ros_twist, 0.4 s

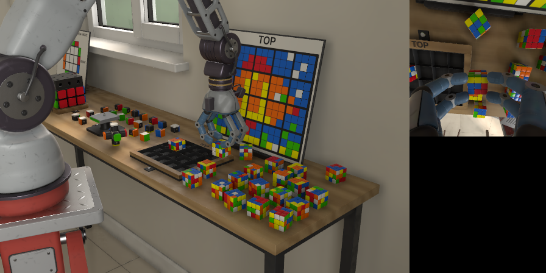R 485 -474 852, 0 -1 -100, -88 -48 0, 29, tips 18 -22 130, 18 22 130, -18 22 130, -18 -23 131. Base. Camera -568 -62 1286, 89 -31 -34, -34 -94 -2

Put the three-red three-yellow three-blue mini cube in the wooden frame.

twist: {linear: {x: 0.042, y: 0.063, z: 0.025}, angular: {x: 0.01, y: 0.01, z: 1.40}}
gripper: {position: 0.014}
thumb: {thumb_x: 0.000, thumb_y: 0.000, thumb_z: 0.000}
index: {index_x: 0.000, index_y: 0.000, index_z: 0.000}
middle: {middle_x: 0.000, middle_y: 0.000, middle_z: 0.000}
ring: {ring_x: 0.000, ring_y: 0.000, ring_z: 0.000}
cmd_vel: {linear: {x: 0.000, y: 0.000}, angular: {z: 0.000}}
